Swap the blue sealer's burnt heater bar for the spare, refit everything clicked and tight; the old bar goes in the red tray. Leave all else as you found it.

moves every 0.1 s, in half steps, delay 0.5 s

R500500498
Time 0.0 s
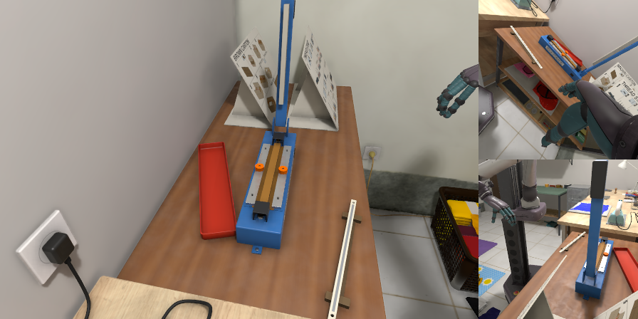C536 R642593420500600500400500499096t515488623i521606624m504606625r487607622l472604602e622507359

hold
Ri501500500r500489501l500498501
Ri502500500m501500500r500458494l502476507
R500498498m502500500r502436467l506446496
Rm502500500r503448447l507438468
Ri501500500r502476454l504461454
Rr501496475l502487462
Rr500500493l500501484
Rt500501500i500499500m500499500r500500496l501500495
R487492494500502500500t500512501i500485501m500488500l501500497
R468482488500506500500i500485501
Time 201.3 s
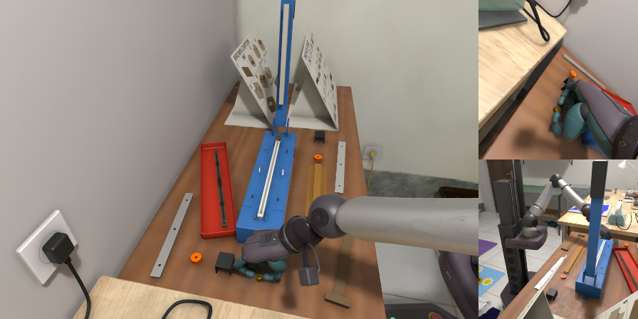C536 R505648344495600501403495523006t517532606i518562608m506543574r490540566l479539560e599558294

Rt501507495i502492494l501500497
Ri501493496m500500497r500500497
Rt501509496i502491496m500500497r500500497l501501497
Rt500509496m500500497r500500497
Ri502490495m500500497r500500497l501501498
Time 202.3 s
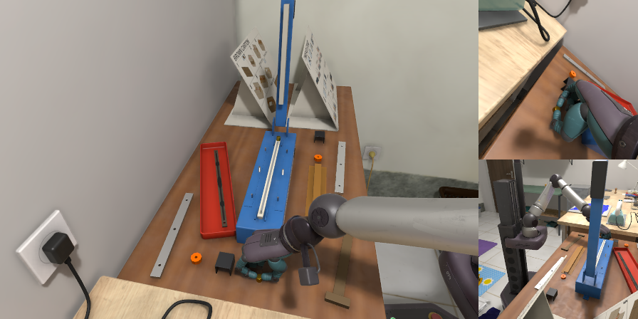C536 R505648344495600501403495523001t518534606i519557608m506544569r490540561l479540555e599558294

R503414519m500501498r499501499l500501499e525486498
R506394536e525480509
R508390565e515472527
R512402592r500501499l500501499e500470545
R512426612e483470560
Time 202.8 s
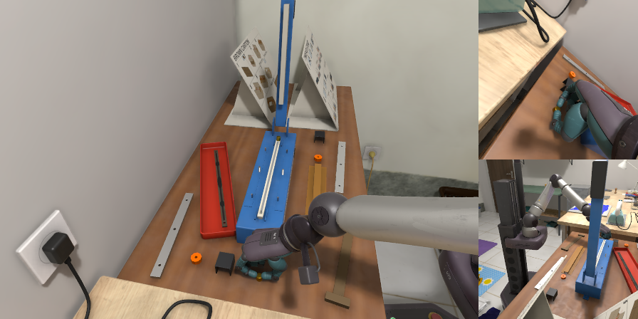C536 R505646344495600501403495523001t518534606i519557608m507544565r491541557l479540552e599558293

R514452623e472476566
R513480614e466482565
R512500600e465490557
R508520569e470496541
R505530540e477502526
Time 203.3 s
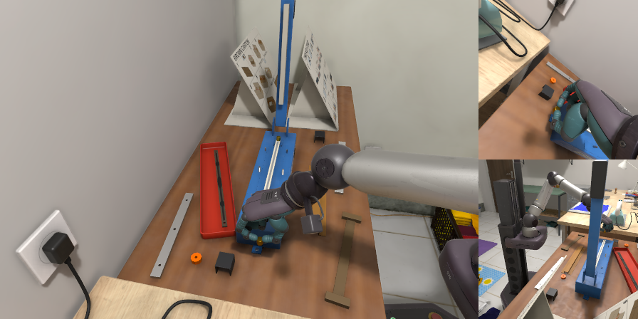C536 R506626355495600501403495523002t518534606i519557608m507545563r490542556l478541551e603553297

R503526517e488502512
R503514507e493502505
Re498500502
hold
R502498500500500502500
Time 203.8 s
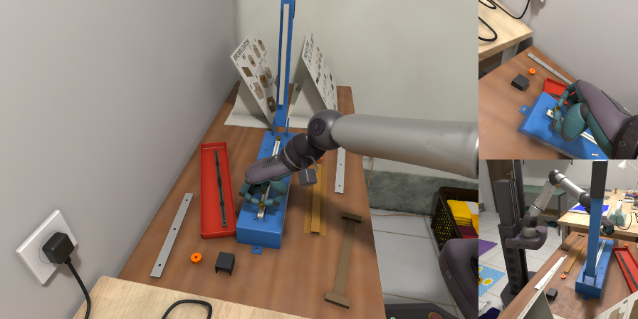C536 R508624375495600501403495523002t518534606i519557608m507545563r490542556l478542551e596550309

hold
hold
hold
hold
hold
hold
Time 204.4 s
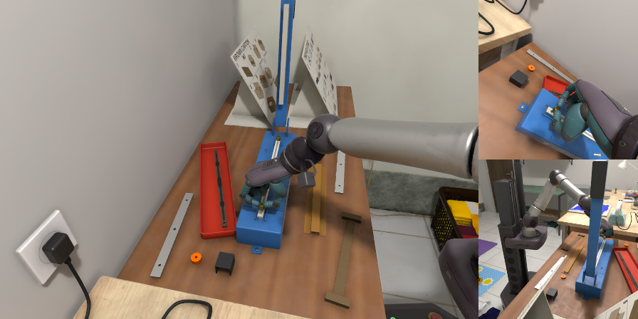C536 R509627377495600501403495523002t518534606i519557608m507545563r490542556l478542551e595550311

R502500502
hold
R502504502
R502508502
R502512502
R504514503
R504514503
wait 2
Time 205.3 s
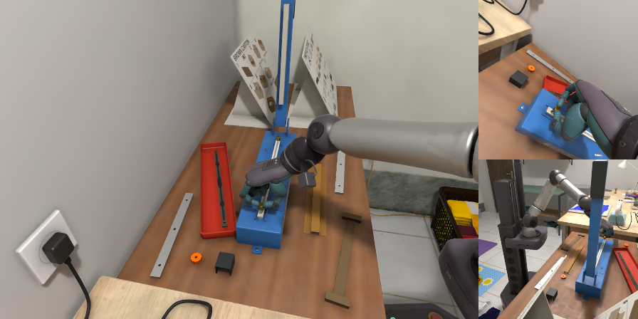C536 R508627377494600501403494523002t518534606i519557608m507545563r490542556l478542551e595550311

R502502500
hold
hold
hold
R502500500t500512494i502488492
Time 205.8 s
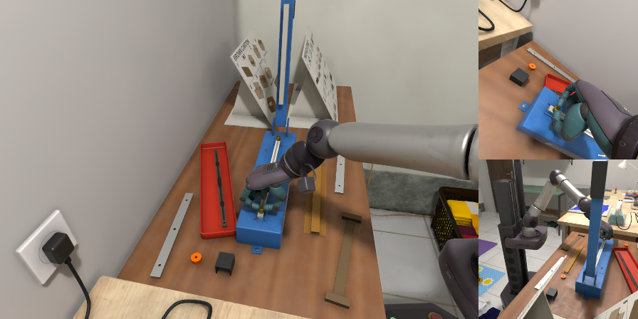C536 R509629377494600501403494523002t518534606i519557608m507545563r490542556l478542551e594550312

R502504500t502519488i504481486m500500501r500500501l500500501
R502510500t503525483i504477481
R502518500m500501500r500501500e490508498
R502524502t507525483i504475481m500500499
R503530505l500500499
R502526500
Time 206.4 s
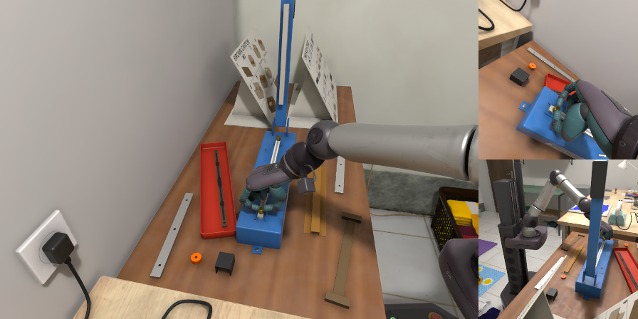C536 R509630377494600501403494523002t517534606i522557609m507545563r490542556l478542551e594550312

hold
hold
R502512500
R502500500
R502492500
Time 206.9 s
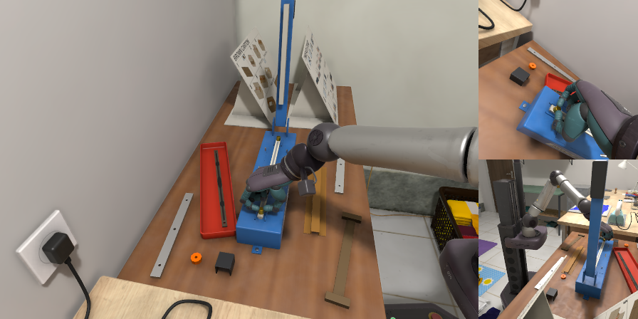C536 R509631377493600501403493523001t515535606i519557608m507545563r490543556l478542551e593550311

R502488502
hold
hold
Rt506526480i506476479
hold
hold
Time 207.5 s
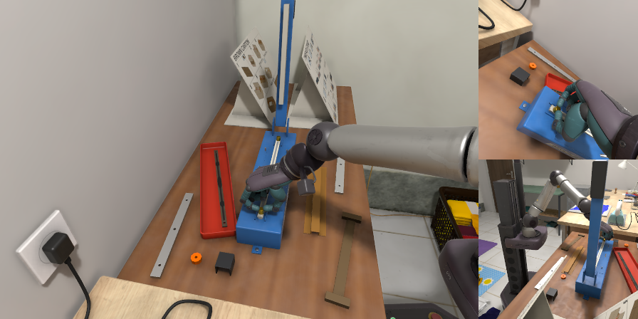C536 R509630377494600501403494523001t515535607i519557609m507545563r490543556l478542551e594550311

R504494503t503515492i503486491
R504496503t500499500i500499500
Rt500498500i500502500
Rt500495500i500504500
Rt500491501i499510499m500499503r500499502l500499501
Rt501496499i499509498m500499506r500500504l501497503
Rt502499499i499505499r500499505l501498505
Rt502502499i500500499m500500506r500499503
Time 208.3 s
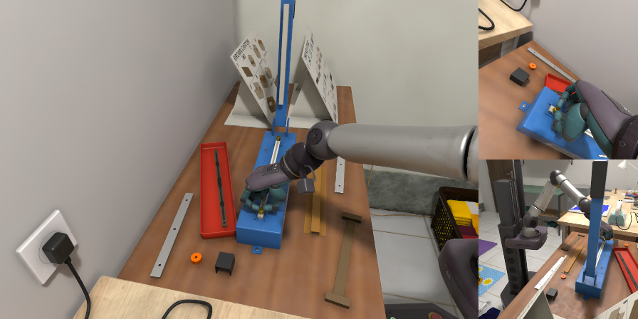C536 R508630377494600501403494523001t515534607i518556610m507545563r490543556l478542551e594550312

Rm500500506r500497504
Rt501501500r500498504l500501503
R502500498
Rl500500502
Rm500500501r500500502l500500501
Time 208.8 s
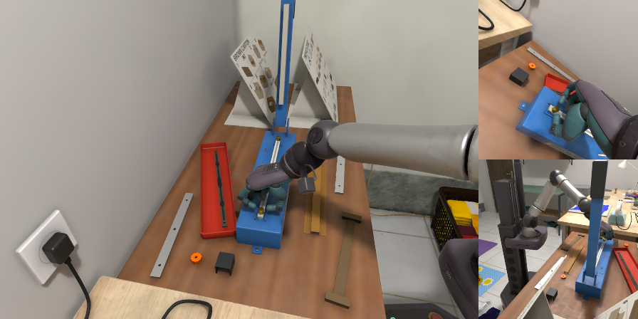C536 R509630377494600501403494523012t516528607i517566608m507544568r490543560l478539554e594550312

Rl500500501
Rl501500501
Rl501499501
hold
R504490503t500497500i500503500
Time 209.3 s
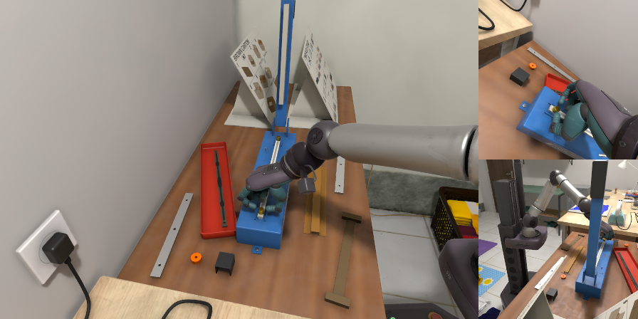C536 R509630377494600501403494523010t517529607i518565608m507544574r490540565l478540558e594550312

R509472504
R530460514e526484501
R564462528e545472510
R592478541e559462523
R610494553500500502500e567458535
R615510560e563460544
R614524564e555464553
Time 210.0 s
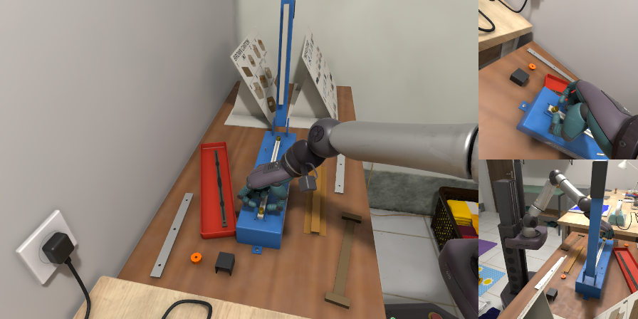C536 R509628377494600501403494523013t518527607i518567608m507543574r490540566l479539559e595550311

R608538567502498500500e540470558
R597550569e519480561
R582560564502500500500e492492555
R562566558e464504550
R542564548e446512541
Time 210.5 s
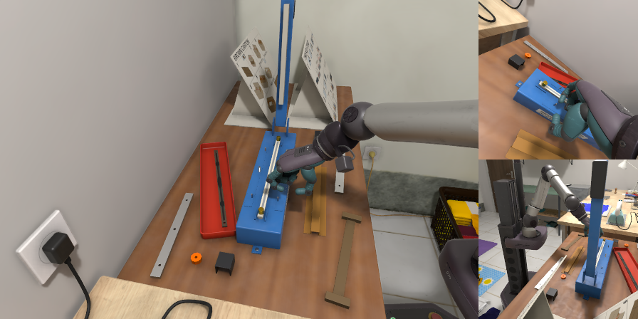C536 R529625386493600501403493523014t518527607i518568608m507543574r490540566l479539559e607542316

R526558537e441518534
R514546525500500500500e451518523
Re471512515
hold
hold
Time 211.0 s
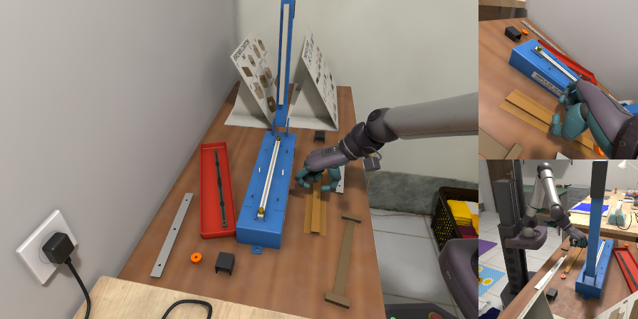C536 R546636399493600502403492522014t518527607i518568608m507543574r490540566l479539559e609538328

R502500500
hold
hold
hold
hold
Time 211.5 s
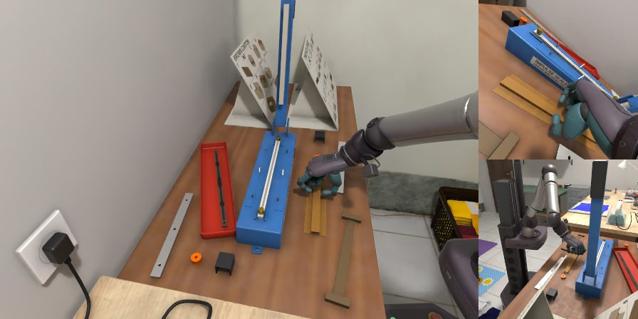C536 R548643403493600502403493522014t518527607i518568608m507543574r490540566l479539559e601541333

hold
R502508500
R502516498500502502500
R502524498
R502526500
R502522500
R502514500
hold
R502502500
hold
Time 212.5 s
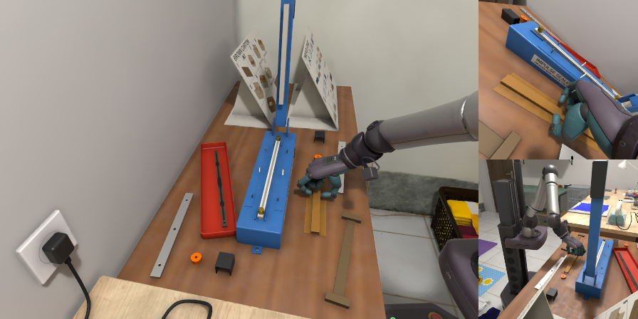C536 R548646403492600502403492523014t518527607i518568608m507543574r490540566l479539559e599542334

hold
Rt500505500i500495500
hold
Ri500495500
Ri501495500
Rt500499500i501498499
Rt500502498i501495497m500500497r500500498l500501498
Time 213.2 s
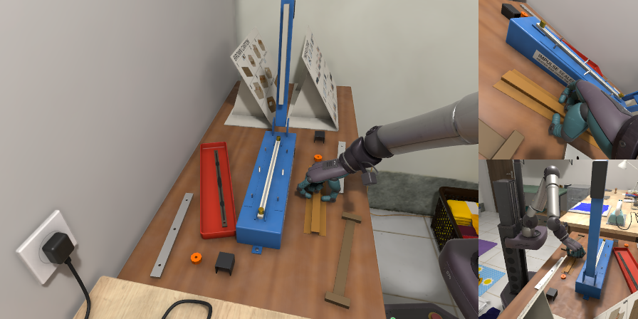C536 R548649403492600502403492523014t518527606i518568608m507543574r490540566l479539559e597543335

Rt500506497i501493496r500500497l500500497
Rm500500497l501500497
Rt501508497i501491497m500500497r500500497l501500498
Rm500500497r500500497l501501498
Rm500500497l500500498
Rm500500497r500500497l500500498
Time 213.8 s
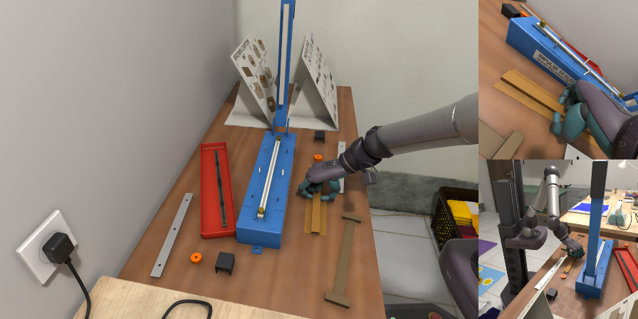C536 R548649403492600502403492523008t518530606i518562607m507544573r490540565l479539558e597543335

hold
Rt501508496m500500497r500500497l500501498
hold
R502498500m500500497r499501498l500501498
R502496500
R502490500
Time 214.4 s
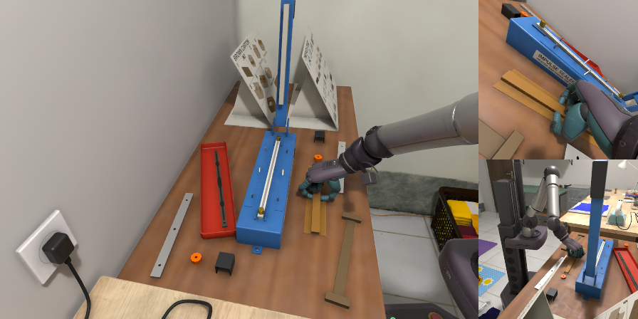C536 R548649403492600502403492523007t518531606i518562608m507544567r491540560l479540554e597543335

R502484500m500501499r500501499l500501499
R502476500
R502468500
R502470500r500502499
R502478500
hold
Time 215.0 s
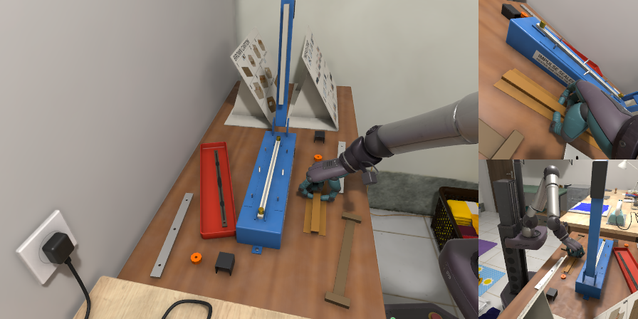C536 R549648403492600502403492523007t518531606i518562608m507544563r490540557l479541552e597543335

hold
hold
hold
Rl501499502
hold
